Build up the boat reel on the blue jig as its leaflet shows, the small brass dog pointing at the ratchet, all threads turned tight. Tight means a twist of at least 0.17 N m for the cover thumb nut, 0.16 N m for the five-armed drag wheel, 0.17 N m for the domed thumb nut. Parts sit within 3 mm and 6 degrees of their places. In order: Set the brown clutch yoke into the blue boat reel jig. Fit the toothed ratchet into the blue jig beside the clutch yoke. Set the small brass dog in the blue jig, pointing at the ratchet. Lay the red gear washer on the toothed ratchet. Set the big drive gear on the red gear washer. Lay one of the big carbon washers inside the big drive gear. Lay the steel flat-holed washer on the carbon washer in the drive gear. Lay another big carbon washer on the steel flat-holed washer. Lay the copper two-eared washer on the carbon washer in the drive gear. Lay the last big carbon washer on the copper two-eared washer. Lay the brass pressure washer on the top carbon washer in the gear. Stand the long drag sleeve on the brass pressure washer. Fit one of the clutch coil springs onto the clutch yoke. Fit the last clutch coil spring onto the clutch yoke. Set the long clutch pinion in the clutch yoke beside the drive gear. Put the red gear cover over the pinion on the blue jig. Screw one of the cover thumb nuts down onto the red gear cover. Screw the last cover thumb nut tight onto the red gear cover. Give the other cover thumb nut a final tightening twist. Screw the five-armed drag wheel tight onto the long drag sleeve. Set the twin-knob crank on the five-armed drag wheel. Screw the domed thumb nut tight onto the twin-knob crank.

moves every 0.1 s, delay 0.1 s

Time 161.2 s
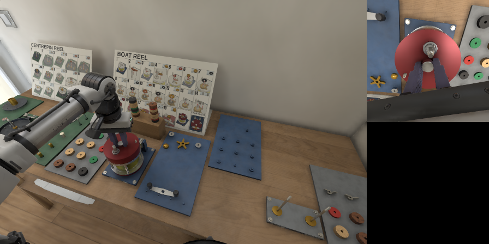C543 R446617350500600500400500498021e417563264 E518543

R500500500500501500516
hold
hold
hold
R500499500
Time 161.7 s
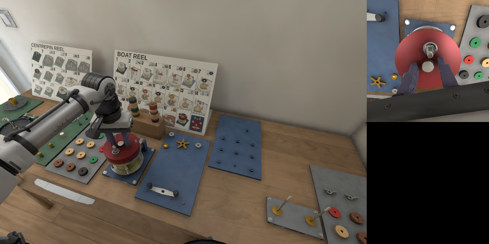C543 R446617350500600500400500499037e417563264 E518543

R501494500
R502487502500499500500
R509482508500496500500
R517481515500492500500
R524485521500485500500e509485525
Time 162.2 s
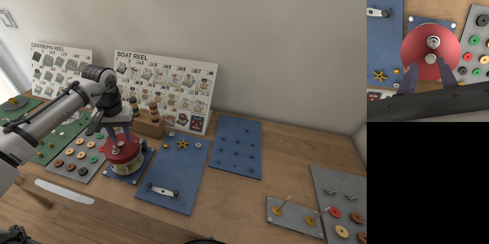C543 R449611352500600500400500495037e418561266 E518543

R527490524500478500500
R528494525500475500500
R528497526500474500500
R529499526500474500500e515492529
R529501525501473500500e516492528
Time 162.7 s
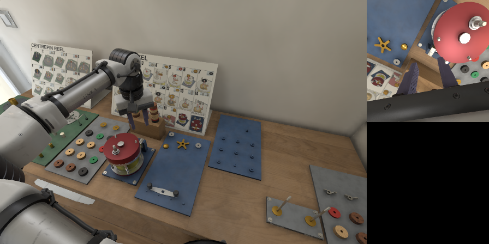C543 R463607365500600500411500454037e424556282 E518543

R528504525501473500500e517496529
R527506525500474500500e518498529
R528509525500474500500e518500527
R527512524500474500500e518503526
R526517522500475500500e518505525
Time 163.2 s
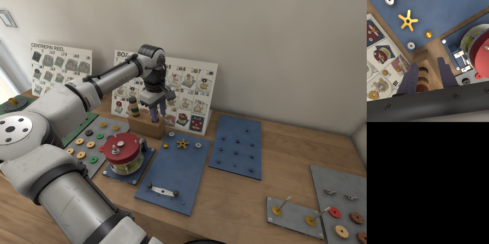C543 R479610378500600500444499417037e434553298 E518543

R524522521501478500500e517508523
R517530515501485500500e511512516
R509536509501492500500
R503542504500497500500
R501543501
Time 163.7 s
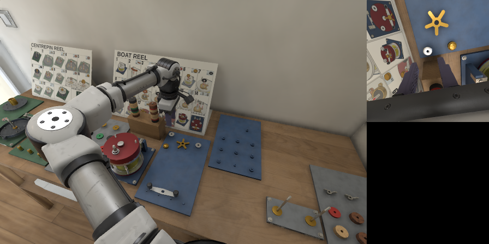C543 R488626386499600500470500405037e441559309 E518543

R500533500e499515502
R500520500
R500509500
hold
hold
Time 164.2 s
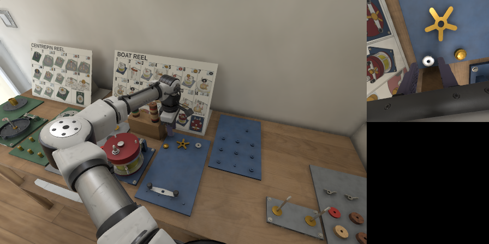C543 R488639386500600500470500405037e441566310 E518543

hold
R499503500
R499508500
R499513500
R500514500
R500512500
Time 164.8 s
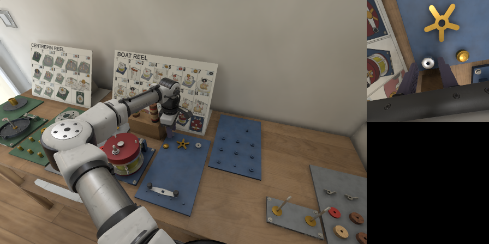C543 R488642386500600500470500405037e441568310 E518543

R500509500
hold
R500501500
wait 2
R500500500500499500463
hold
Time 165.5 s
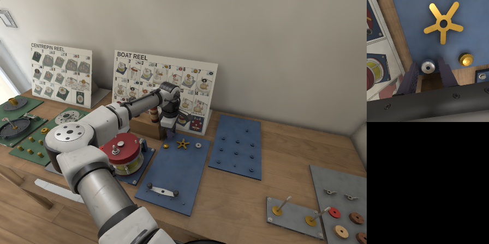C543 R488646386500600500470500405037e441571311 E518543

hold
hold
hold
hold
R500497500
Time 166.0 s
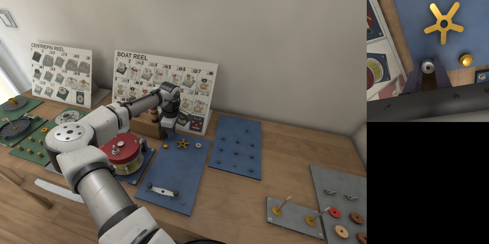C543 R488646386500600500471500404023e441571311 E518543

R500493500
R500485500e500490499
R500475500e500485498
R500464500e500481497
R500455500e500477495
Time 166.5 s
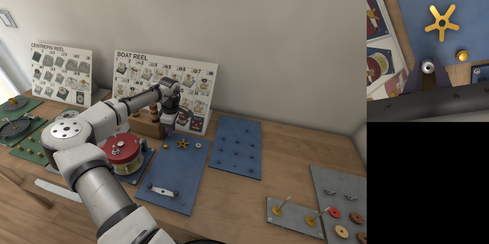C543 R488639387499600500471500404023e441567310 E518543

R499450499e501475495
R498449498500499500500e501475494
R492453495500494499500e498477491
R484459491500488499500e494478486
R477466487500484500500
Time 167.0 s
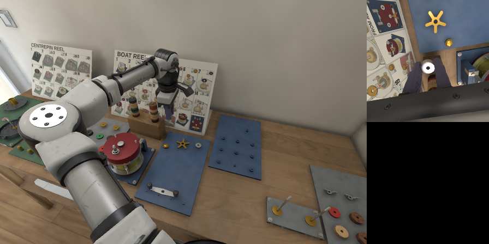C543 R486613386500600500475500403023e441554307 E518543

R472474484499481500500
R468481483499479500500
R466486482500479500500
R465490480500479500500e486489472
R464494480500479500500e487490471
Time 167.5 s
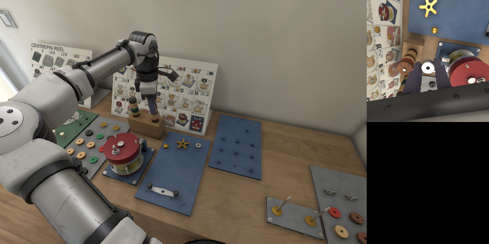C543 R471600377500600500510500401023e434546294 E518543

R463498480500480500500
R463503480499480500500
R464507480499479500500
R466512481500479500500
R469518483500482500500e491502478
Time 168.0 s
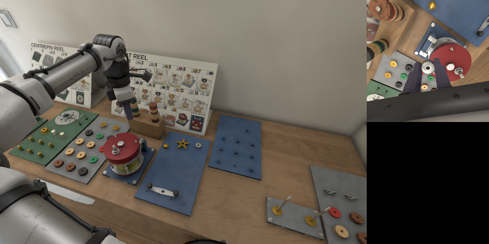C543 R451600367500600500547500412023e427544279 E518543

R473525486500487501500
R481526491500492501500
R491521495500496500500
R497512498
hold
